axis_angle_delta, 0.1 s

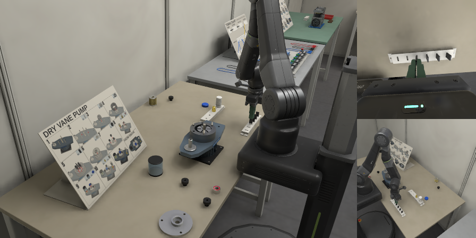R 240 -263 61, 0 0 -100, 0 -100 0, 3. Base. Camera -133 1116 799, 43 -76 -48, -87 -50 1

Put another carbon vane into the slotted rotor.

position: 1.2 3.3 3.2; rotation: 0.02 -0.02 1.00 3.1; gripper: 0.0
base: 0.0 0.0 0.0
